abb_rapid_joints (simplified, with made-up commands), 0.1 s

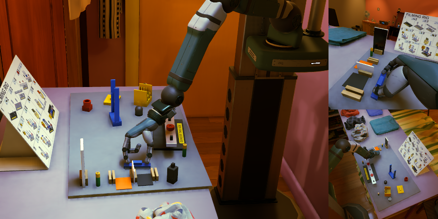R joints 59 65 88 -19 45, 439 -565 39, 51 -3 -86, -6 -100 0, 28, tips 15 17 124, 15 77 125, 6 43 74. Torso joints 715. Base. Camera 1711 -646 885, -88 11 -46, 11 99 4
MoveAbsJ [59.0,64.8,87.9,-19.1,45.0], v10, fine, tool0;
g_MoveTo 27.8;
Set_thumb [14.8,17.3,124.4];
Set_index [15.4,76.8,125.2];
Set_middle [6.4,43.4,73.7];
Set_torso [714.8];
Set_base [0.0,0.0,0.0];

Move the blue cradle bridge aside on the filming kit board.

MoveAbsJ [59.0,65.4,87.4,-19.4,45.0], v30, fine, tool0;
g_MoveTo 28.0;
Set_thumb [15.0,16.6,124.4];
Set_index [14.6,76.2,125.9];
Set_middle [6.4,43.4,73.8];
